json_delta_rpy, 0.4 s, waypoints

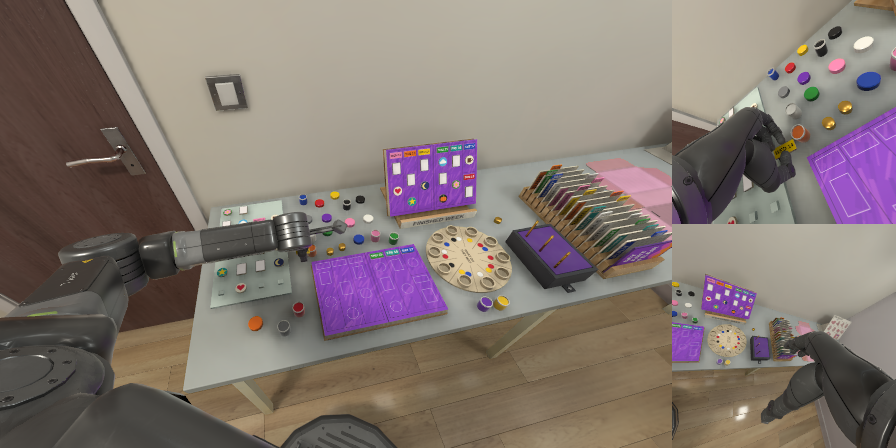R 365 -319 583, 0 0 -100, 100 0 0, 96, tips 15 -12 123, 21 106 124, 4 106 125, -13 107 122, -28 104 102. L 473 277 45, -2 -1 -100, -84 -54 2, 4, tips 18 -32 106, 18 -60 108, 7 -43 69, -10 -41 61, -21 -40 55. Base. Head 20 46. Camera 74 28 643, 64 24 -72, 35 -94 -1

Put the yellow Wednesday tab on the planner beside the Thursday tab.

{"right": {"position": {"x": 0.4, "y": -0.7, "z": -0.3}, "rotation": {"roll": 0.1, "pitch": 0.0, "yaw": 0.0}}, "left": {"position": {"x": 28.7, "y": -95.7, "z": -1.3}, "rotation": {"roll": 0.0, "pitch": -0.1, "yaw": 0.0}, "grip": 0.02, "thumb": {"thumb_x": -0.1, "thumb_y": -1.2, "thumb_z": -1.1}, "index": {"index_x": 0.2, "index_y": 3.1, "index_z": -1.4}, "middle": {"middle_x": 0.0, "middle_y": 0.0, "middle_z": -0.1}, "ring": {"ring_x": -0.1, "ring_y": -0.2, "ring_z": 0.4}, "little": {"little_x": 0.4, "little_y": 0.0, "little_z": 0.0}}, "base": {"forward": 0.1, "left": -0.1, "turn_left": 0.0}}
